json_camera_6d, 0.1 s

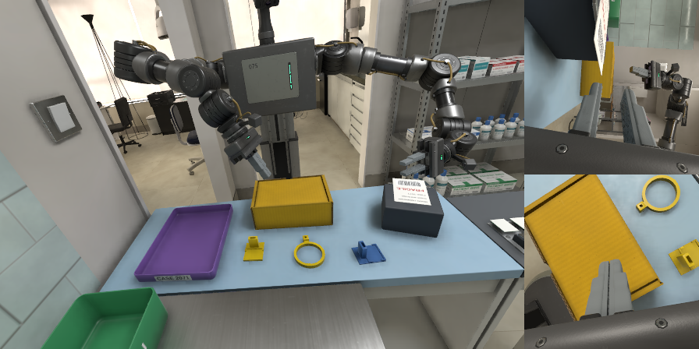R 9 -3 635, 58 78 22, -38 50 -78, 0. L 418 -20 679, -91 34 -22, -26 -91 -34, 22. Base. Camera 464, -14 -86 -49
{"right": {"position": [0.009, -0.003, 0.635], "rotation": [0.724, -0.368, -0.584, -0.375, 0.500, -0.781], "gripper": 0.000}, "left": {"position": [0.418, -0.020, 0.679], "rotation": [0.317, 0.252, -0.914, -0.257, -0.905, -0.338], "gripper": 0.022}, "base": [0.000, 0.000, 0.000]}

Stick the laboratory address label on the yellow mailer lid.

{"right": {"position": [0.008, -0.003, 0.634], "rotation": [0.724, -0.368, -0.584, -0.376, 0.498, -0.781], "gripper": 0.005}, "left": {"position": [0.445, -0.016, 0.667], "rotation": [0.412, 0.343, -0.844, -0.177, -0.879, -0.443], "gripper": 0.022}, "base": [0.000, 0.000, 0.000]}
